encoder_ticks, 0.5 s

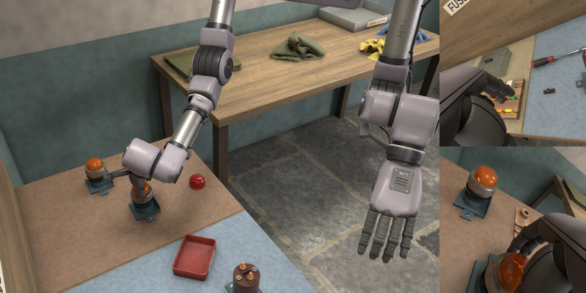R joints 29 -5 42 -26 -102 145, 457 -310 73, 0 0 -100, -76 -65 0, 52, tips 10 13 124, 23 80 125, 5 80 125, -12 43 56, -28 40 51. L joints 6 1 113 1 -82 1, 497 276 249, 0 0 -100, -100 0 0, 96, tips 15 12 123, 26 -105 124, 5 -106 125, -16 -106 122, -40 -102 103. Torso joints 656. Base. Camera 1069 230 819, -72 -35 -60, -43 90 0
2377,1993,2530,1753,891,3698,52,10,13,124,23,80,125,5,80,125,-12,43,56,-28,40,51,2118,2063,3333,2061,1114,2054,96,15,12,123,26,-105,124,5,-106,125,-16,-106,122,-40,-102,103,656,0,0,2048

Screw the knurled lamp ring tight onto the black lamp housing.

2374,1991,2535,1746,893,3688,55,11,11,124,23,81,125,5,82,126,-12,43,56,-28,40,51,2119,2063,3333,2061,1113,2054,96,15,12,123,26,-105,124,5,-106,125,-16,-106,122,-40,-102,103,656,0,0,2048
